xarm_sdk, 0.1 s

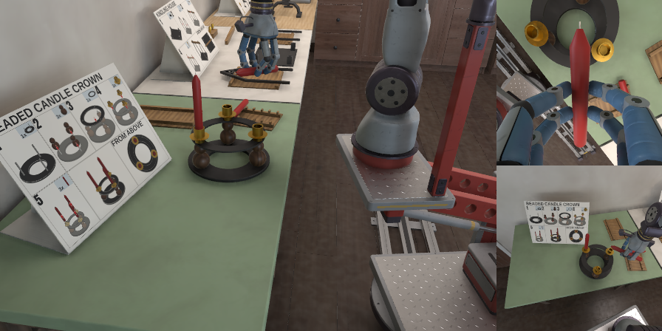R 634 -142 232, 6 6 -100, 71 -70 0, 15, tips 18 -14 146, 18 17 146, -18 17 146, -18 -15 146. Base. Camera 723 1045 644, -4 -85 -52, -100 5 0
arm.set_servo_cartesian([634.2, -142.4, 232.2, 179.9, -4.7, 45.3])
arm.set_gripper_position(104)
arm.move_thumb(18.5, -14.3, 146.2)
arm.move_index(18.4, 17.1, 146.3)
arm.move_middle(-18.4, 16.6, 146.5)
arm.move_ring(-18.4, -15.0, 146.0)
base.move(0.0, 0.0, 0.0)

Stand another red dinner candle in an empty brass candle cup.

arm.set_servo_cartesian([637.2, -125.5, 235.9, 180.0, -16.0, 58.1])
arm.set_gripper_position(5)
arm.move_thumb(18.4, -1.5, 140.7)
arm.move_index(18.4, -3.3, 137.8)
arm.move_middle(-18.4, -3.7, 137.9)
arm.move_ring(-18.4, 3.7, 138.1)
base.move(0.0, -0.1, 0.0)
